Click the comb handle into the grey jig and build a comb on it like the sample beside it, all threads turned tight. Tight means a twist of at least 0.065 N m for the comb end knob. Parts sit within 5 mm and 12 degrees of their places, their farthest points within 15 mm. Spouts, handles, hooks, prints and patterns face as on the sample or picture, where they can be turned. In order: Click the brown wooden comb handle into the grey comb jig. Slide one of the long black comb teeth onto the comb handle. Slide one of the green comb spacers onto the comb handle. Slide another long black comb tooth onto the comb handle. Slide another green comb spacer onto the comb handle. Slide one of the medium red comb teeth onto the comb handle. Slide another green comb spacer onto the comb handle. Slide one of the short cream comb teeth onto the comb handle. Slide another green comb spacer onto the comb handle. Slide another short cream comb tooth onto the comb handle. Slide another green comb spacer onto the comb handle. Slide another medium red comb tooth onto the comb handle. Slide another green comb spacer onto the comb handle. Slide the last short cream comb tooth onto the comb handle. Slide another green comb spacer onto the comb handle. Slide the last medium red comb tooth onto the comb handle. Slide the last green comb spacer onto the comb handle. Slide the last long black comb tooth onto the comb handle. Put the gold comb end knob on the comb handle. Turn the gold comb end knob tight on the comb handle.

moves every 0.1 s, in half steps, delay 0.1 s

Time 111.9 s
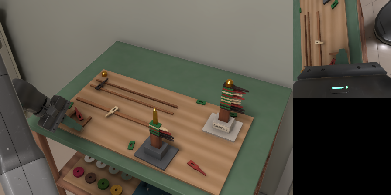C541 R436699448561579511456545423000e412575396

hold
hold
R502498499500500500527
hold
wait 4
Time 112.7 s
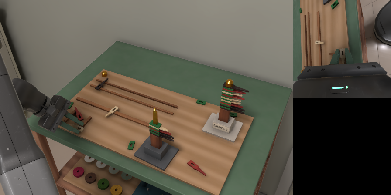C541 R436699448561578511456545423027e412575396

hold
hold
R499486498
R499470498
R501466497
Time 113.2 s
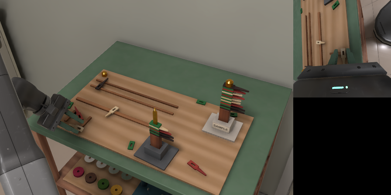C541 R436696448561579511456545422027e413573394

R503470497
R501482497
hold
hold
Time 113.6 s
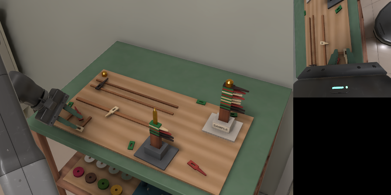C541 R436692448561579511456545422027e414570392

hold
R504514498
R504530498
R501532497
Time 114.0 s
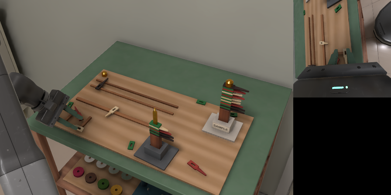C541 R436696448561579511456545423027e413572394

R501524497
R501514497
hold
hold
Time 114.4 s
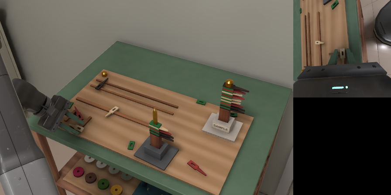C541 R436699447561579511456545422027e412575396

R502498499501500502473
hold
hold
hold
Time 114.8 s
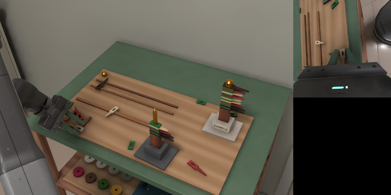C541 R436699448560579511456545423019e412574396

hold
hold
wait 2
R499500498500500500527
hold
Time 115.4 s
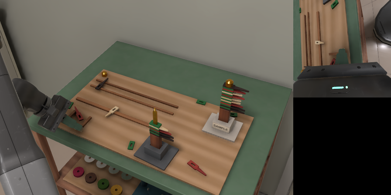C541 R436699448560579511456545423000e412574396

R501498497
hold
hold
hold
